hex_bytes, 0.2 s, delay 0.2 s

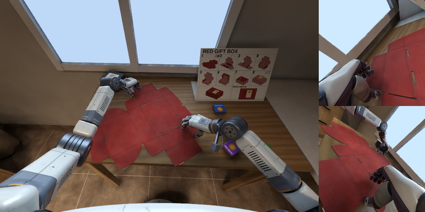R 150 584 325, -17 98 14, -77 -22 60, 52, tips 14 13 125, 21 79 126, 4 80 125, -12 81 122, -27 82 109. L -152 584 610, 11 98 19, -48 22 -85, 51, tips 13 -13 125, 21 -79 126, 4 -80 125, -12 -80 122, -27 -82 109. Base. Head 0 50. Camera 607, 0 77 64, 100 0 0

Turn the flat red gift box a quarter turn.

9907BF7F181280E7B47468008008008008008008008008008008008008008008008B479081F8077F8812738800800800800800800800800800800800800800800800800800800800800
